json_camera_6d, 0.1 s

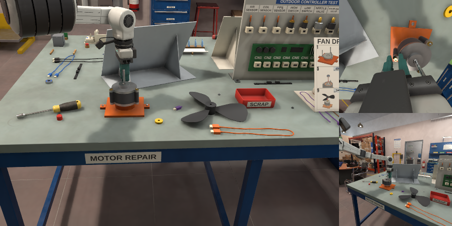R -177 -144 1192, -4 86 50, 33 49 -81, 19. Base. Camera 1479, 4 -86 -51
{"arm": {"position": [-0.177, -0.144, 1.192], "rotation": [0.944, -0.136, 0.302, 0.329, 0.488, -0.809], "gripper": 0.019}, "base": [0.000, 0.000, 0.000]}

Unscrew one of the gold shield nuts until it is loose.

{"arm": {"position": [-0.177, -0.144, 1.192], "rotation": [0.942, -0.138, 0.305, 0.333, 0.487, -0.807], "gripper": 0.000}, "base": [0.000, 0.000, 0.000]}
